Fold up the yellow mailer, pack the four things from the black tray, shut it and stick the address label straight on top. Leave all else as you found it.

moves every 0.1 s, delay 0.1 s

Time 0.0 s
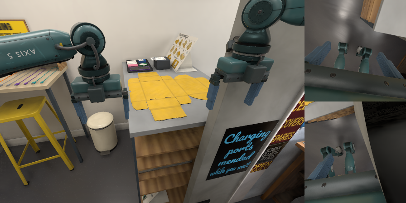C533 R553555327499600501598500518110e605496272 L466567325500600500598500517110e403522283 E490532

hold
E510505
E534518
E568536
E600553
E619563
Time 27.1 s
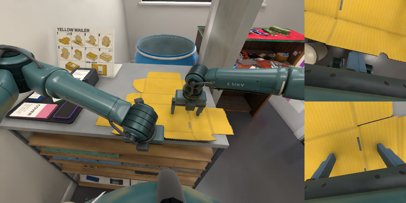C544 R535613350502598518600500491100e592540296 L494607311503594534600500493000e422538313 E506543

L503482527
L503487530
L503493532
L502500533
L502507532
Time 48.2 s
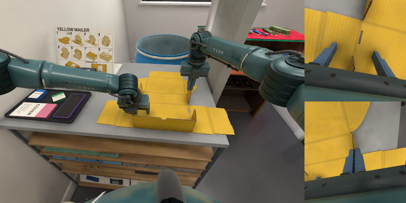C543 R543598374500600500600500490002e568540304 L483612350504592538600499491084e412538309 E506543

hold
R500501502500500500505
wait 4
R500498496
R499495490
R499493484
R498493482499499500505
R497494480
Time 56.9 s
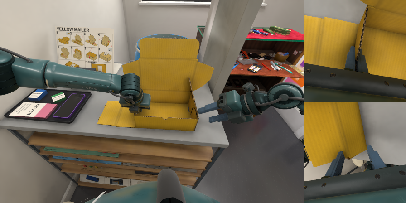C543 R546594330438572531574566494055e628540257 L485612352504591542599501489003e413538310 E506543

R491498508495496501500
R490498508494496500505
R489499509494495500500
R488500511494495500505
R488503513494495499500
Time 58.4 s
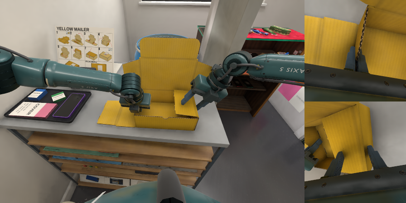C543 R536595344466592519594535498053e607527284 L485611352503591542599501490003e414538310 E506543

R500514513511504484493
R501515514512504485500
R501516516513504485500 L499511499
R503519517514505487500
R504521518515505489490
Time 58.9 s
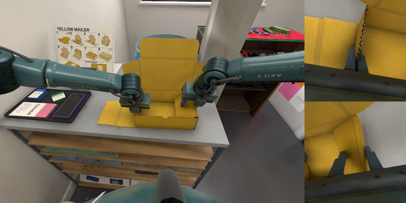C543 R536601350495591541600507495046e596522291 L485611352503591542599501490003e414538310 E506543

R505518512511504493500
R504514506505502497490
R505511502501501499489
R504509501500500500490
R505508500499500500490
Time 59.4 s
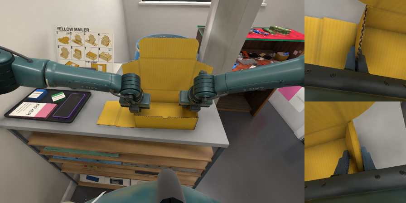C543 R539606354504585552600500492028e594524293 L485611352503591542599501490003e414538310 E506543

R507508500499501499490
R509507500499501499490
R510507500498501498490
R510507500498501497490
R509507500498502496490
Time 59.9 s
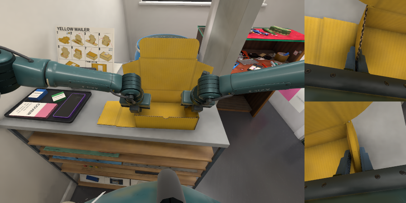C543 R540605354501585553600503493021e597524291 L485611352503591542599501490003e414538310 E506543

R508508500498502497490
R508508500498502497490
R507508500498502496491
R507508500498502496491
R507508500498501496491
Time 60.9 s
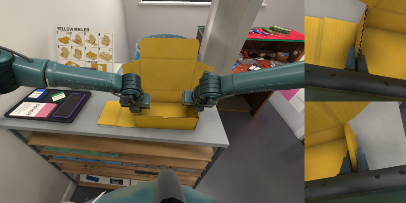C543 R541605354502585553600502493010e597524291 L485611352503591542599501490003e414538310 E506543

R504508500498502498495
R503508500498502499495
hold
hold
L500501501500500500500
hold
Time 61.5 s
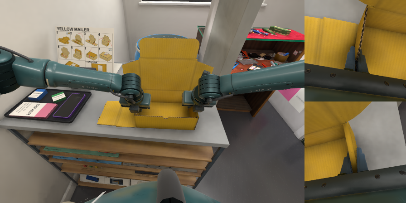C543 R541605354503585553600500493009e597524291 L485611352503591542600501490003e414538310 E506543

hold
hold
hold
L501501500500501501532
hold
hold
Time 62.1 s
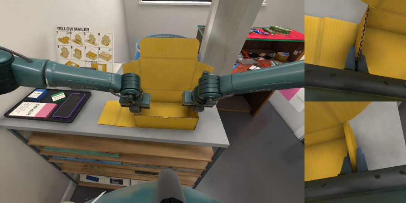C544 R541605354503585553600500493009e597524291 L485611352504591541600501490012e414538310 E506543

L500502501
hold
hold
R503510500 L499499500499500502500
R503514500 L499492499498500502500
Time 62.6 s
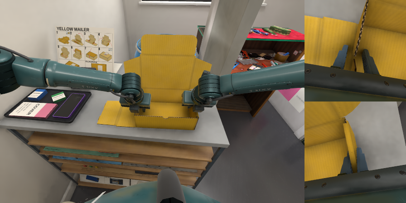C544 R541605354503585553600500493009e597524291 L485611352502591541599502489035e415537310 E506543

R503518500 L500483498497500501500
R503522500 L500476499496499499500
R502526500 L500473500496499499500
R502530500 L501471502496499499500
R503528499 L501472501495499499500
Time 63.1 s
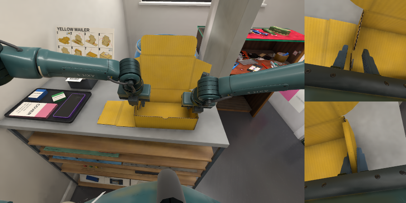C543 R541608354503585553600500493010e596526292 L485599351503593536600501490035e413531309 E506543

L501472501495499499500
L501477501496499500500
L501489502
hold
hold
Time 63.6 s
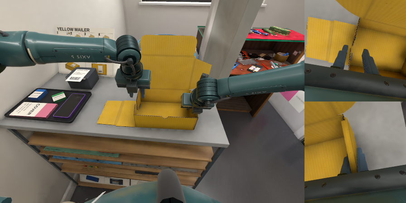C543 R541608354503585552600500493009e596526293 L485589351503595531600500492035e413527309 E506543

hold
hold
hold
L501503504
hold
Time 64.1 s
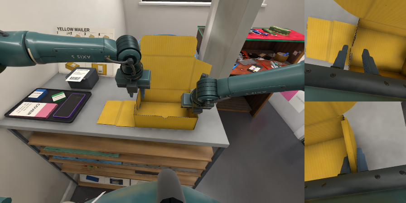C543 R541608354503585552600500493009e596526293 L485589351503595531600500492035e413527309 E506543

hold
hold
R504516499 L483500488495499495465
R504512499 L466500474491499490500
R504510499 L459501467491499488500
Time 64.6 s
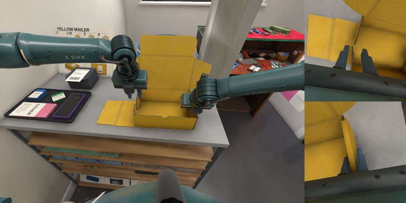C544 R541608354503585552600501493009e596526292 L478589346508596525599493493021e404529304 E506543

L464504466494499488500
R504510500499502502500 L474512467499498487500
R504510500499502504500 L482521468505498486500
R504510500499502506500 L489526470509497486500
R504510499500502507500 L493527475511496486500
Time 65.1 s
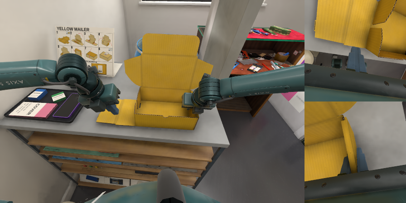C543 R541608354500585552600504493009e598526291 L466595330528592527596472494000e384536288 E506543

R504510499500502507500 L496530485512495488500
R503510499499501506500 L498531495512495490500
L500527504511495492500
R502510500499501501500 L501521510510496494500
L501512517508496497500e503506505
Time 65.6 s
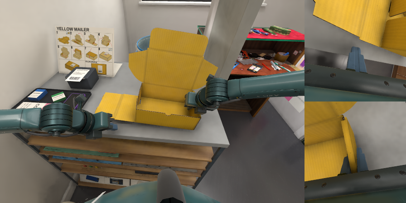C544 R541608354492585553599513493009e602528289 L464609326541578547589456495000e374546273 E506543

L501504520506497499500
L501494516504498497500
L502488507501499495500
R502510500499501497500 L502484502500500493500
R502510500499501494500 L504483502500500492500
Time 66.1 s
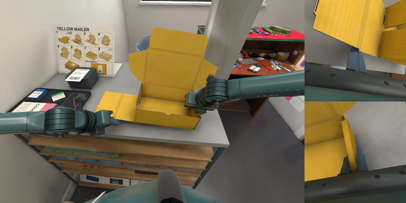C543 R542608354493585553599513493009e602528289 L465607332544571555587450495000e374547274 E506543

R501510500498501492500 L506484502499500490500
R502510500498501490500 L510485501499500489500
R502510499498500489500 L513488501498501489500
R502510499498500490500 L514491502497502491500
R503510499499500492500 L510494502498502494500
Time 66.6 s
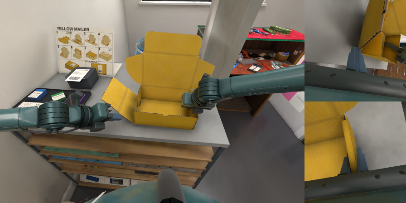C544 R541608354503585552600502492009e597526291 L470600332557564552576436496000e373546271 E506543

hold
hold
L500501501
L501501502499501500514
L503499505495505501500
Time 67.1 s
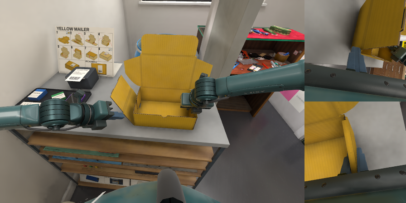C544 R541608354506585552600498492009e595526293 L471599332559562551574433495000e373546272 E506543

L506495509492509501500
L507492512490511500500
Re498503502 L507492512490511500540e511485518
L508493510491510501540
L509494508492508501534
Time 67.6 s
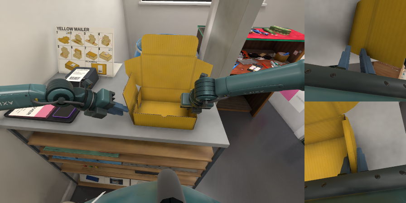C544 R541608354506585552600498491009e595526293 L474596336565569531574433493027e376540278 E506543

L509496506493506500500
L509495506495505499500
L510495505495505500500
L513495506495504500500
L514496507495504500500
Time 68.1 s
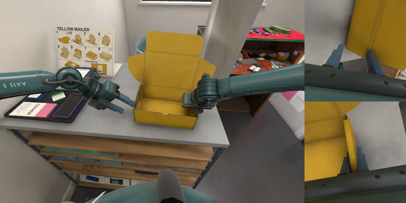C544 R542608354504585552600501491010e597526292 L477594339567573514575434492054e382539286 E506543

L516496507494504500506
L518497508494505500500
L521499509494504500506
L522502510494504501500
R498510498499499498495 L515504512495504503500
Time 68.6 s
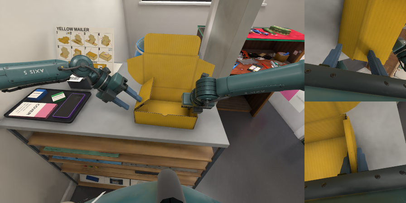C544 R542608354507585552599497490009e595526293 L484592342567575500574434492062e390540295 E506543

R498510498499499499495 L513504513496503505500e523496519
R498510498499498499495 L511505514497502507500e524492518
L508506512502500510500
L504507509508499514495
L503507507512498516500
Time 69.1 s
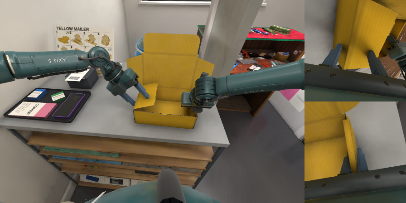C544 R542608354507585552599497490009e595525293 L489593347558582497581442490062e399536302 E506543

L502508508512498517500
L501509509512497516500
L501510510512497516494
L500511511513496515500
L500512513514496514493
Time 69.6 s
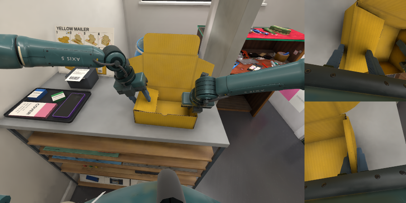C543 R542608354507585552599497490009e595525293 L490597352529593521595474484051e410525306 E506543

L499513514515495514500
L500515516515495513500
L499517517516495511500
L497518517516495509491
L496516512511497505500
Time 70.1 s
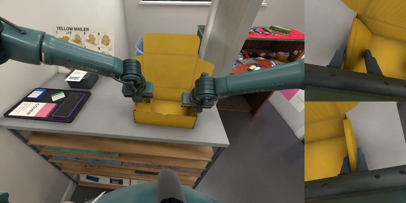C543 R542608354507585552599497490009e595525293 L490603358509589545599496488041e420521309 E506543

L496512507505499502489
L494508503
L495507502500499500490
L493507502499499501490e499499500
L491506502499499502490
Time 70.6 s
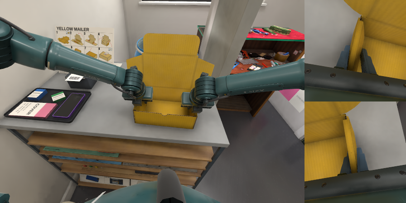C543 R542608355507585552599497490009e594525293 L488606360508585552599498489026e422523310 E506543

L490506502499499503490
L489506502499498503490e495506500
L490506502499498504490e497507501
L491507502499498504490
L493507503499498504490
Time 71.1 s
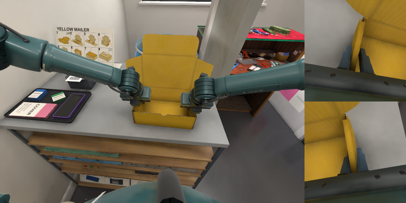C543 R541609355507586551600498490009e594526293 L486606360509585552599497489018e419524310 E506543

L493507502499498504491
L493507502499498504491
L494507502499499503492
L495507502499499503493
R501509498 L496507502499498503494
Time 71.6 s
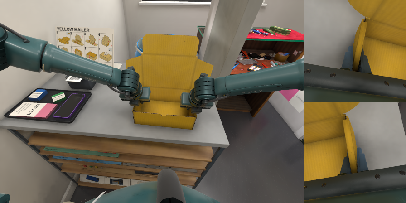C543 R541609355507586551600498490009e594526293 L486606360508585552599498489010e419524310 E506543

L497507502499498502495
L497507502498498501495
L497507502498498501495
hold
R500501501500500500500
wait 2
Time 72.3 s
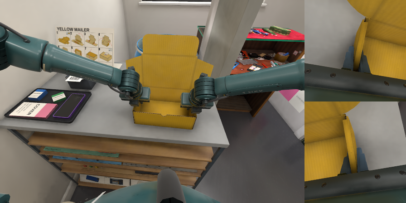C544 R541608354507586551599498490009e594526293 L485606360507585552599499489009e419523310 E506543

hold
hold
R500501501500500500500
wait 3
R500501500500500500526
hold
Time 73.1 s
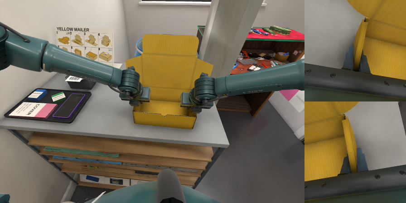C544 R541609355507586551599499490009e594526293 L485606360507585552599499489009e419524310 E506543

hold
hold
hold
hold
R500501501500500499500
R500496497497499499500 L498511501
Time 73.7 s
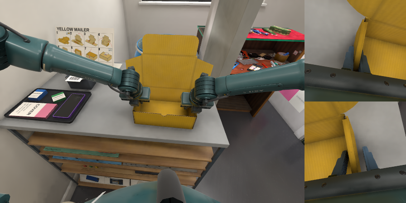C543 R541608354507586551599498490035e594526293 L485607360507585552599499489009e419524310 E506543

R500489493495498499500 L498515501
R500481493493499501500 L498519501
R499478495492501502500 L498524501
R499475497492501502500 L498527501
R498475496492501502500 L498528501
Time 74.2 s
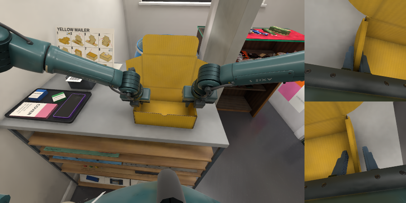C543 R541600351505591542600498491035e596522291 L486608361506585552599500489009e420525311 E506543

R498475496492501502500 L497525500
R498477496492501502500
R499485499494500501500
R500495501
hold
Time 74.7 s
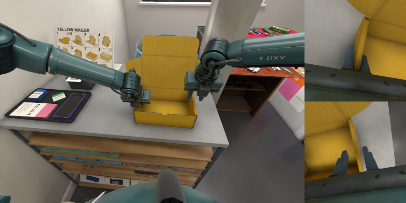C543 R540589348503595531600500490035e597517289 L486609361506585552599500489009e420526311 E506543

hold
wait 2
R500503505
R500504506
hold
hold
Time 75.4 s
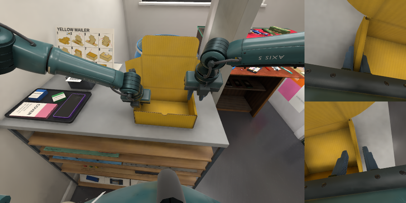C543 R540589349503595531600500490035e597517289 L486609361506585552599500489009e420526311 E506543

hold
L497514500
R500502503499501500529 L494506500
R500500501497505504500 L485505497
R499498499496509507500 L473504494e477506493
R499497498495512509500 L463504491e463508487
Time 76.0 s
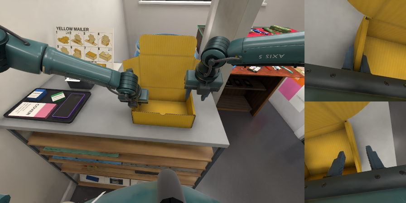C544 R540589349501596529599503486055e597517288 L482609360506586552600499490009e418525309 E506543

R499498498494512509500 L456504490
R499498498494512510500 L452504489499499500500e455508477
R499498498494512510500 L453505488e455513474
R499498498494512509500 L459505490499499501500
R498498498494512509500 L467505492499499501521
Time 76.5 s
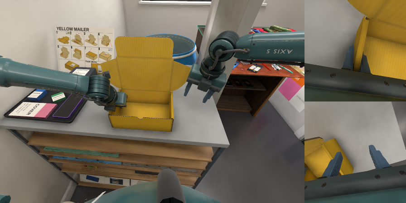C544 R540588347489597520592517464064e600519287 L460609355505585552600499492009e397529299 E506543

R499498499494512509500 L480505495
R499498499494512509500 L492503497498500501522
R499498499494512509500e506502496 L498491495494500501500
R498498499494512510500 L499477492489500501500
R499497498495512510500 L500466491486501501500
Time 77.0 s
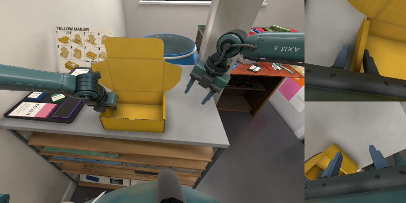C544 R539586346477597513578526443064e603522286 L454607352503589546600500492035e391529294 E506543

R499497498495512510500 L501465490485501501500
R499497498494512509500 L500467491485499501500
R499497499494512509500 L495470491485497500540
R498497499494512509500 L480480494487489499540
R498497499494512510500 L464491498490481498540
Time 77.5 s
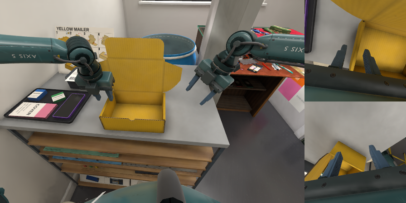C544 R539585346462592510556531423064e607525283 L450589347501598520600499498049e390520291 E506543

R498497499494512510500 L453498501492476498540e484502484
R499497499495512509500 L450500501493473498534
R499496499495512509500 L450501501493472498500
R499496499494511509500 L449501502493472498500
R499496500494511510500 L449501502493473498500
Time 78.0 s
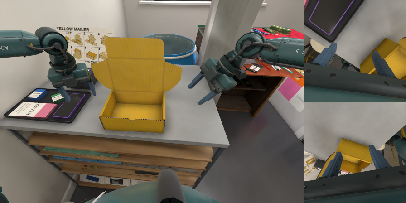C544 R538583345450586510535531412064e611527280 L428589348499600508592497540089e384522284 E506543

R499497500494512510500 L450501502493473498500
R499496499494512509500 L452504502494473498500
R499496499494512509500e507501492 L452507502496473497500
R499496500495512510500 L451508502498473496500
R500496500495512510500 L451508503498473496503
